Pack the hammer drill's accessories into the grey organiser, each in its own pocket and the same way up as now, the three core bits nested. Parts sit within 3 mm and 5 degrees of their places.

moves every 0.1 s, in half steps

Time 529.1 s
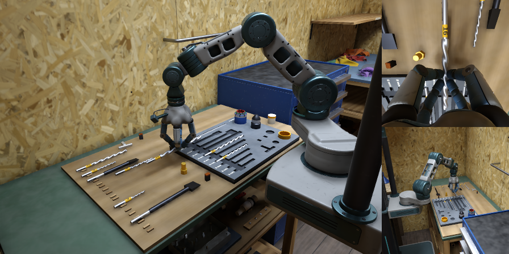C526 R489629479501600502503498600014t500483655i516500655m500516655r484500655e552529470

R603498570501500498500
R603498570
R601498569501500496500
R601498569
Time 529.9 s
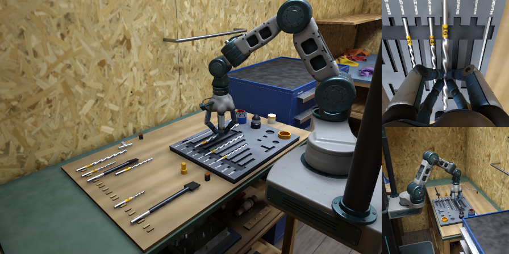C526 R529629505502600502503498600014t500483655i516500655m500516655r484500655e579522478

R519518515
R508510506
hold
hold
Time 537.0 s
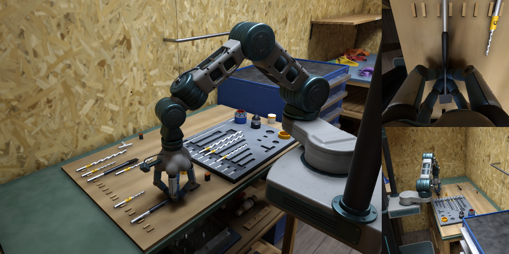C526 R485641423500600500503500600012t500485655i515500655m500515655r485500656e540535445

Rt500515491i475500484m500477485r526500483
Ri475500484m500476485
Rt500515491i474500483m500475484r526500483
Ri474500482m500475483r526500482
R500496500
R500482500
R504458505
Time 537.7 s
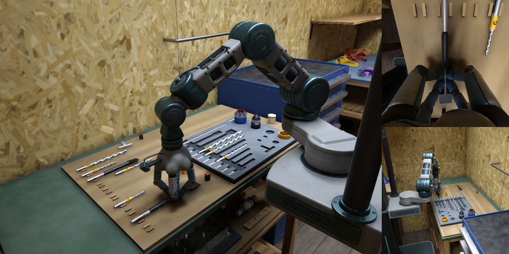C526 R486640423500600501503499600012t500485655i515500655m500515655r485500656e541534445

R506438513
R516432535501500502500
R531442564501500504500
R544462589502500506500
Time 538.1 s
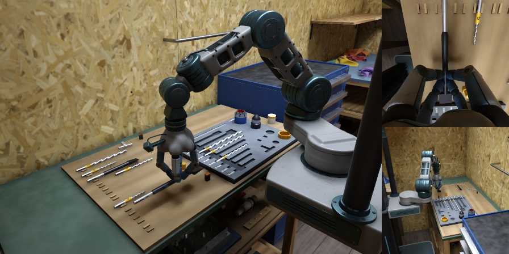C526 R488628428499600501503499600012t500485655i515500655m500515655r485500656e550527450

R550482604504500507500
R552496610504500507500e572482542
R554500609504500507500
R556498611506500507500
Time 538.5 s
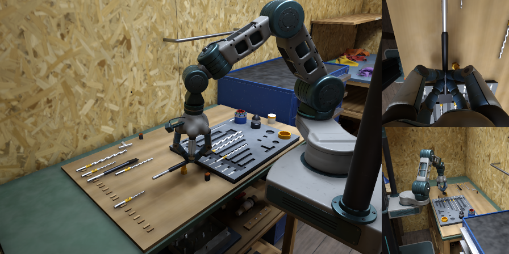C526 R498625450494600503503497600012t500485655i515500655m500515655r485500656e565522459

R552498610507500509500
R552498610505500509500
R555498611505500509500
R554498609505500509500
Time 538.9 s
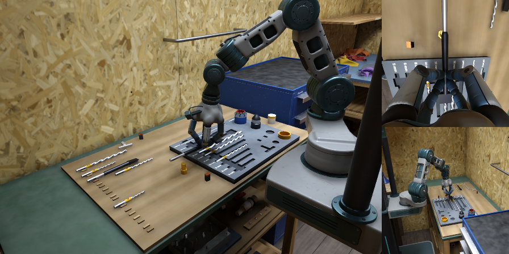C526 R511625477486599507503493600012t500485655i515500655m500515655r485500656e578518466

R554498609507500509500
R554498609506500507500
R554498609504502507500
R547502599504502505500
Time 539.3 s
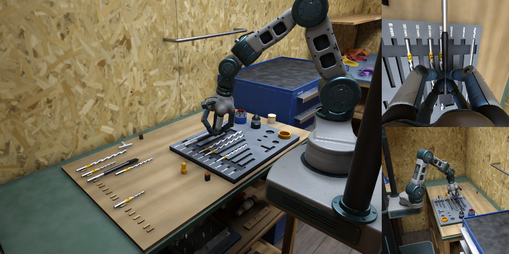C526 R522625500481598511504490599012t500485655i515500655m500515655r485500656e588517472

R541510584504500505500
R530520560
R518530532e503518518
R506526513e496516509
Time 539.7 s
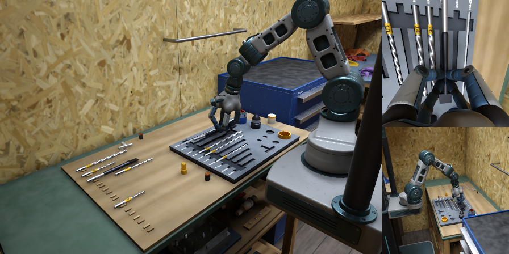C526 R529630514478597512504489599012t500485655i515500655m500515655r485500656e590519477

R501512502
hold
R499498498501500502500
hold
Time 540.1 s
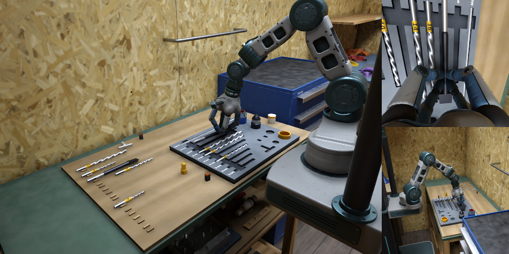C526 R529631514478597512504488599012t500485655i515500655m500515655r485500656e589520478

hold
R500508500500502500500
R499516498
R499516498
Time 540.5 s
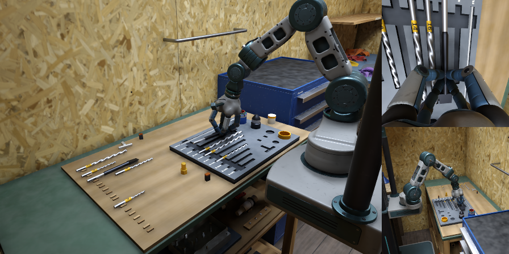C526 R529633514478597512505488599012t500485655i515500655m500515655r485500656e588521478

R499510498
R504506499
R506502500498500499500
R503502503490500493500
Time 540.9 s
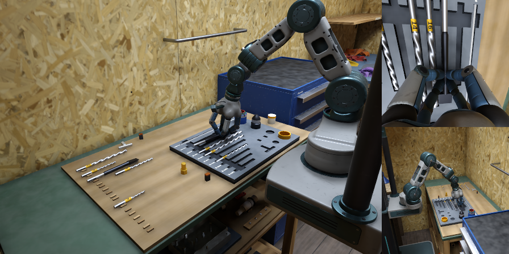C526 R529635514478597512505489599012t500485655i515500655m500515655r485500656e588522479

R495504505481500483500
R492504509477498477500
R491506507477498477500
hold
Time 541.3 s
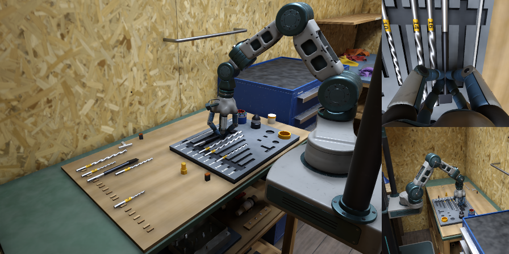C526 R529636514493600497503503600012t500485655i515500655m500515655r485500655e580525486

R499502502495500495500
hold
R500498500
hold
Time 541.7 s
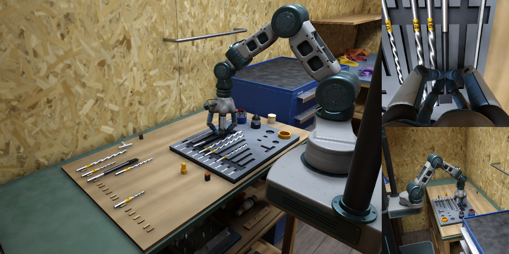C526 R529636515495600495503506600012t500485655i515500655m500515655r485500655e579526487

hold
Ri474500483r526500483
R500500500t500510494i481500488m500482489r519500488
Rt500501499i496500497m500496497r504500497
Rt500494502i506500502m500506502r494500502
Rt500492502i508500502m500508502r492500502
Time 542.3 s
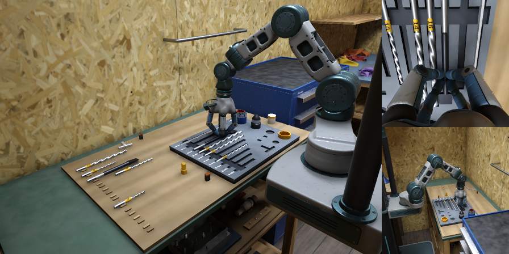C526 R528636515495600495503505600016t500482656i516500655m500517655r483500656e579526487

Rt500493503i509500503m500508503r491500503
Rt500497501i505500501m500504501r495500501
Rm500501501
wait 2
R500498500
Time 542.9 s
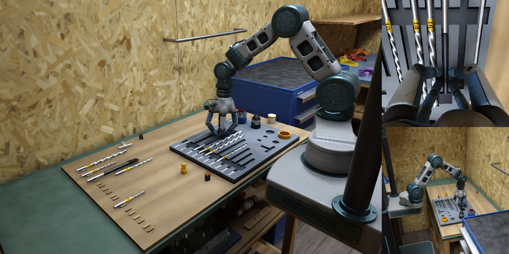C526 R528636515495600495503505600026t500477657i523500657m500522658r478500657e579526487

R495484497r499500501
R486472496502500499500
R459474487502500501500
R429486477502500501500r501500500
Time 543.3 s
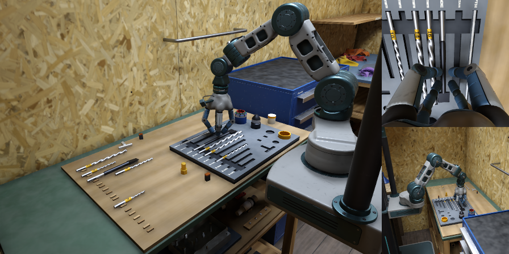C526 R523632513494600496503504600026t500477657i523500657m500522658r477500658e578525485

R401494468504500501500
R388498463505500503500
R383498461505500505500
R383500461508500506500e426530481
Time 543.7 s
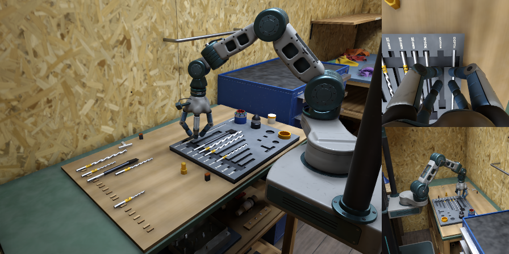C526 R502631506493600499503502600026t500477657i523500657m500522658r478500658e563528483

R380500459510498506500e424532476
R380500459508498506500
R378500460508500506500
R381500461510500506500
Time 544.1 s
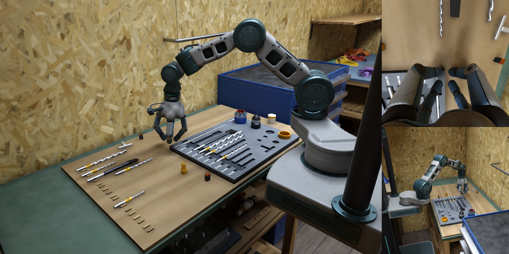C526 R474631497489599505503495600026t500477657i523500657m500522658r478500658e546535478

R382500459510500506500
R380500459509500508500
R380500459508500506500
R381500461510498506500
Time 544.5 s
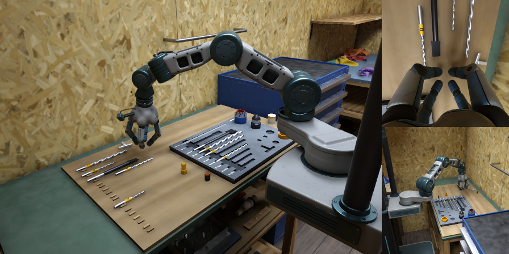C526 R448631489486598510503490599026t500477657i523500657m500522658r478500658e527543471

R381502461510498506500
R383500462508500506500
R397500467505500505500
R411500471505500505500
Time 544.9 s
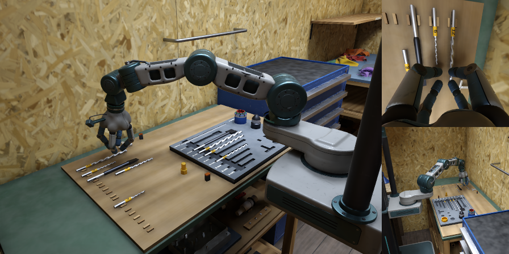C526 R425631481484598514503486599026t500477657i523500657m500522658r478500658e507555461

R434504479
R455506488
R479506498
R492502500
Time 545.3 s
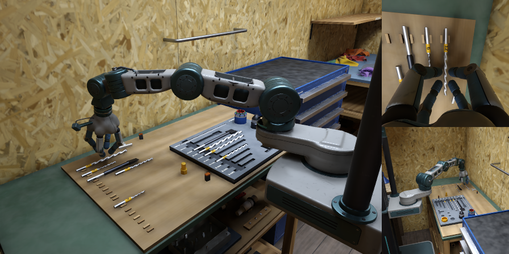C526 R417632478483597516503485599026t500477657i523500657m500522658r478500658e498563453

hold
hold
hold
R499514504500502500500
R498528509500504500500
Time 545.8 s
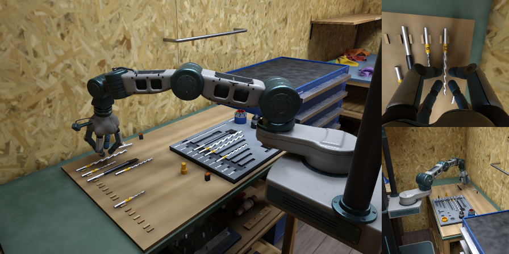C526 R417633479482597516504484599026t500477657i523500657m500522658r478500658e498564453

R496536507
R495530505
R497524503
R497518503
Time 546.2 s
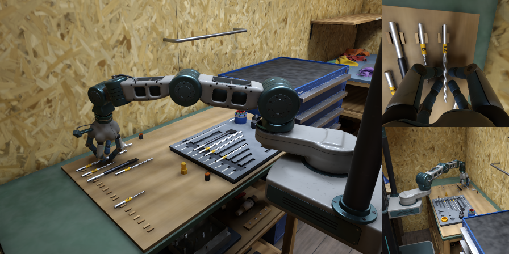C526 R416640480483597516505484599026t500477657i523500657m500522658r478500658e496568453

R499510502
R498504501
Rr499500500
hold
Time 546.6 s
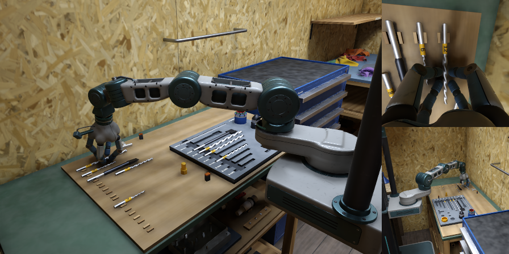C526 R416641480483597516505484599026t500477657i523500657m500522658r479500657e496569453

hold
Rt500504500i496500500m500494499r504500500
hold
Rt500504501m500495500
Rt500504500i496500500m500496500r504500500
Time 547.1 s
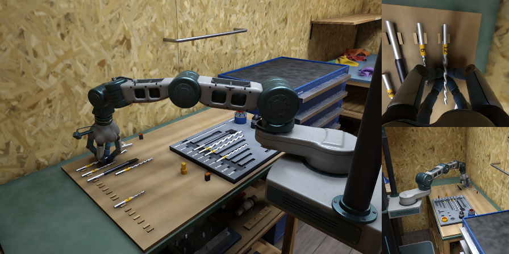C526 R416641480483597516505484599017t500482657i520500657m500517657r482500657e496569453

Rt500504500i496500500m500496500
Rt500505500i496500500m500498500r504500500
Rt500499500i495500500m500501500r499500500
Ri495500500
Rt500505498i495500498m500492497r505500498
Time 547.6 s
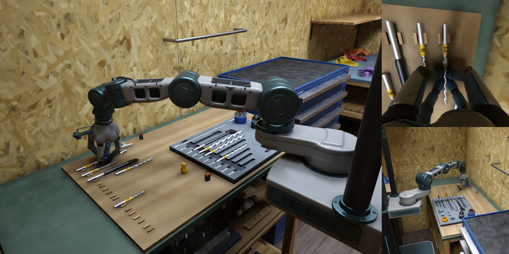C526 R416641480483597516505484599014t500484657i515500658m500517658r484500657e496569453

Rt500507498i495500497m500490496r508500497
Rt500507498
Ri495500497m500494497
Rt500506497i493500496m500492496r508500496
Rt500507497i492500496m500491496r509500496
R501494502t500507496i491500495m500490495r510500495
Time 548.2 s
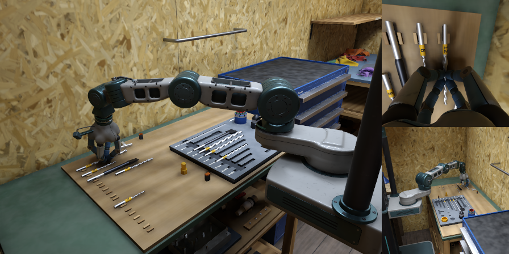C526 R416641480483597516505484599008t500486657i513500657m500513657r486500657e496569453

R502480501t500508496i490500494m500488494r511500494
R511462501t500509495i489500493m500487493r512500493e513476509
R530448504498500499500t500510495i487500493r513500493
R560450508i486500492m500485491r515500492
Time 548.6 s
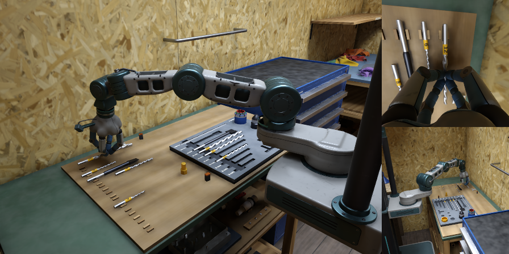C526 R420633481483597516505485599008t500486657i513500656m500513657r486500657e499564455

R590462510497500497500t500511494i485500491m500484491r516500491
R613476510496500495500t500512494i484500491m500483490r517500491
R621488509496500493500t500513493i483500490m500482489r518500490
R623496509495500491500i482500489m500480489r519500489
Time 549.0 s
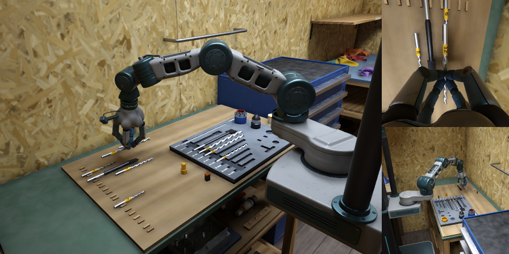C526 R443629483486598514504486599008t500486657i513500656m500513657r486500657e518548464

R624500511495500491500t500514492i481500488m500479488r520500488
R624500513493500491500t500515492i479500488m500478487r521500487
R624498511493500491500t500516491i478500486m500477485r522500486
R624498511493500491500m500476484r523500485
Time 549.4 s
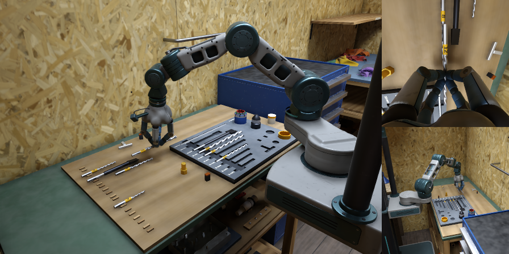C526 R469629485491599511504489599008t500486657i513500656m500513657r486500657e538536469

R624500511495500489500t500517490i476500485m500475484r524500484e587466515
R624500513495500489500t500518489i475500483m500474482r525500483e587470513
R624498513495500491500i474500483m500473482r526500483e579464509
R622498511493500491500t500519489i473500482m500472481r527500482e582462510
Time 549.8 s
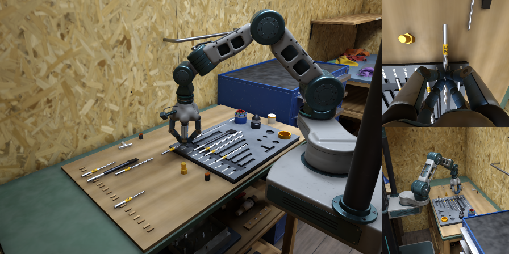C526 R495629487496600508503492600008t500486657i513500656m500513657r486500657e556528471

R622500511493500491500t500520488i472500481m500471480r528500481e581466508
R622500513495500491500t500521487i471500480m500470479r529500480e580468504
R622500511495500491500e577472501
R611500510496500493500e576480497
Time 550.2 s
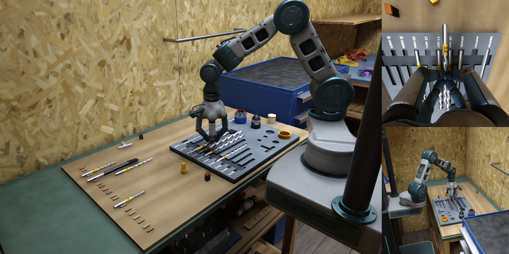C526 R520629490501600505503495600008t500486657i513500656m500513657r486500657e574522472

R598502509496500495500e565484496
R574510506e543488498
R547520503499500496500
R524518504
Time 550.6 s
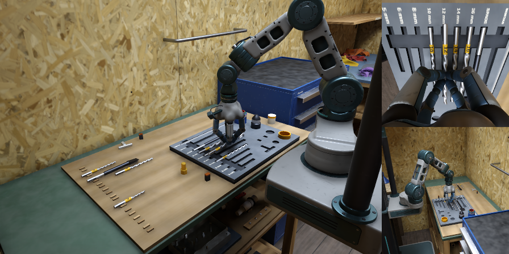C526 R534632491503600504503496600008t500486657i513500656m500513657r486500657e584519471

R511508501
hold
R500500500
hold
hold
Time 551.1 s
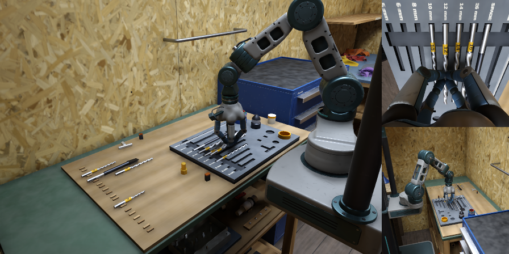C526 R535632491504600504503496600008t500486657i513500656m500513657r486500657e584519471

R498506501
R498512501500502500500
R498516501
R500514500
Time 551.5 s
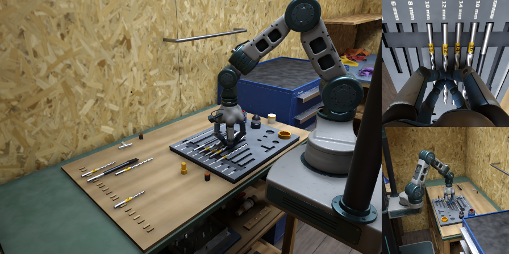C526 R535635491504600504504496600008t500486657i513500656m500513657r486500657e582520472

R499508498
R497502497
R497502497499500502500
hold
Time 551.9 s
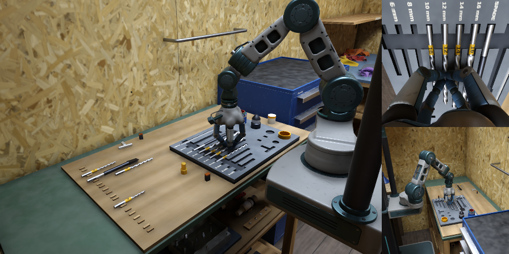C526 R534636490503600503504497600008t500486657i513500656m500513657r486500657e581521472

R502502501
hold
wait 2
Rt500518488i474500482m500473481r526500482
Rt500508494i487500491m500487491r513500491
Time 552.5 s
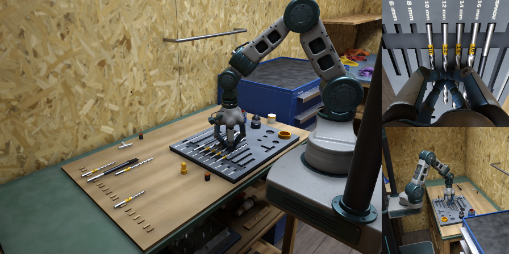C526 R535636491503600503504497600008t500486657i513500656m500513657r486500657e581521472

Rt500496499i503500499m500503499r497500499
Rt500491501i509500501m500509501r491500501
Rt500490502i511500502m500511501r490500502
Rt500493502i508500502m500509502
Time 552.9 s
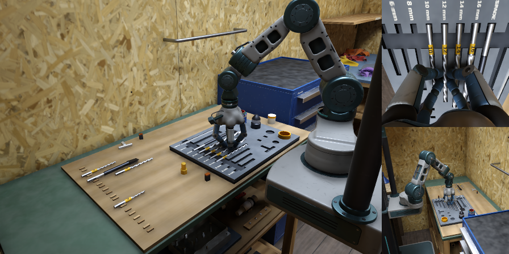C526 R534636491503600503504497600022t500479657i520500657m500520657r480500657e581521472

Rt500498501m500503501r497500501
hold
Rt500501500m500499500
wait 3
R500492500
R498476499
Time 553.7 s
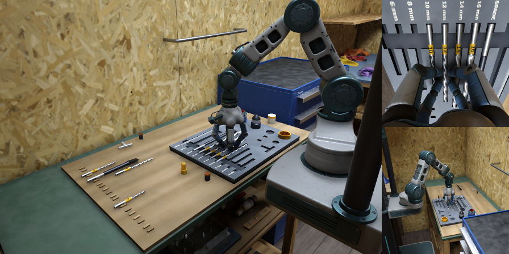C526 R534636491503600503504497600026t500478658i523500657m500523658r477500658e582520472

R487464489
R468458474
R446464455
R424476438
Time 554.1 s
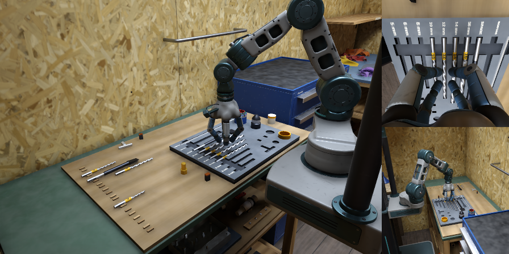C526 R528628485503600503504497600026t500478658i523500657m500523658r477500658e582518470

R413490429498502501500
R408498424
R407500422e431522478
R405500423e430530474
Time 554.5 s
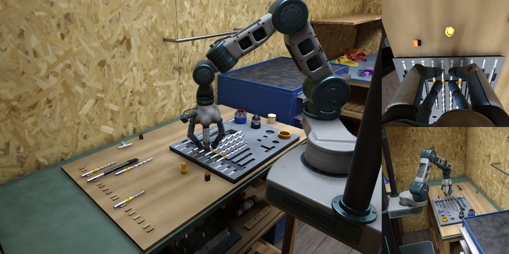C526 R509626470503600502505497600026t500478658i523500657m500523658r477500658e568522466

R407500422499500502500e426528473
R408500424499502502500e428524473
R408500424499502502500
R408500424499502502500
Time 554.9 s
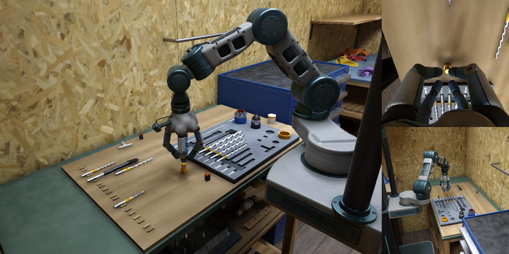C526 R492626456502600502505498600026t500478658i523500657m500523658r477500658e551528460

R407500422
R407500422499500502500
R408500424499500502500
R410502426499502504500
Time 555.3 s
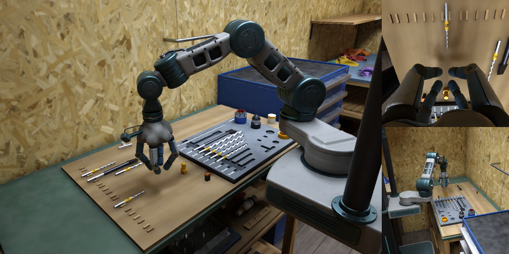C526 R472626439502600501506499600026t500478658i523500657m500523658r477500658e534535452

R416506432e432546457
R429514441499500502500
R449524458
R470530475
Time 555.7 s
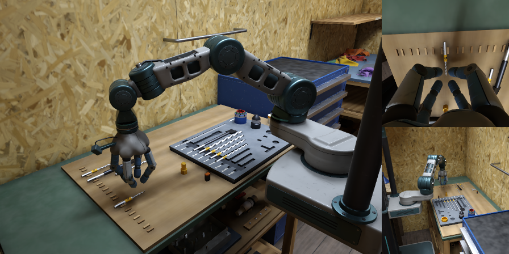C526 R455629425501600500507500600026t500478658i523500657m500523658r477500658e520544443

R487524489
R495510497
hold
hold
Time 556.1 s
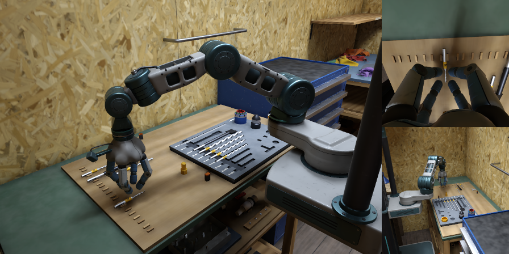C526 R453632423501600500507500600026t500478658i523500657m500523658r477500658e518546442

hold
R496514495500496500500t500502499i497500499m500496499r504500499
R491528490500490500500t500506498i493500497m500492497r508500497
R491534492t500502499i498500499m500497499r503500499
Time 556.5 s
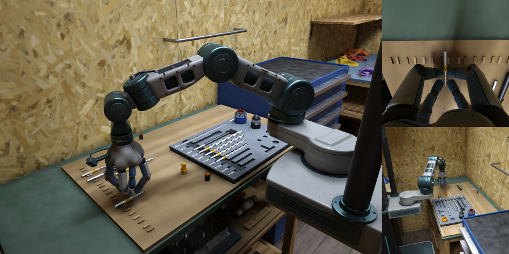C526 R451636422501600500503500600018t500481657i519500656m500518656r481500656e517547441

R497532497t500504499i495500498m500495498r505500498
R501526502t500498501i502500502m500503501r497500501
R500520500
hold
